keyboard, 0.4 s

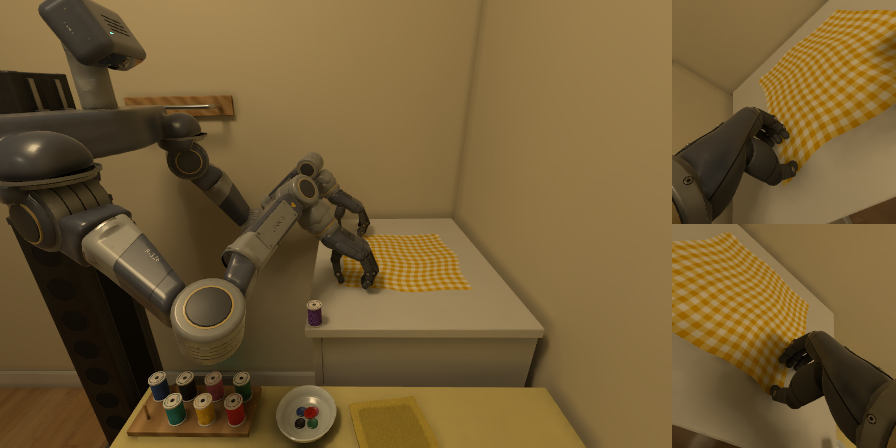R 32 401 632, 0 100 0, 100 0 -4, 37, tips 15 21 124, 21 72 125, 4 73 125, -12 74 122, -27 76 109. L 38 401 883, 1 100 0, -100 1 4, 37, tips 15 -21 124, 21 -73 125, 4 -73 125, -12 -73 122, -27 -76 109. Camera 516, -1 39 92, 100 2 0

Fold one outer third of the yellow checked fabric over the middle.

R> a7 x12 thumb 0 6 0 index 0 -7 0 middle 0 -8 0 ring 0 -10 0 little 0 -8 0 L> a7 f1 x13 thumb 1 -7 0 index 0 7 0 middle 0 8 0 ring 0 8 0 little 0 7 0
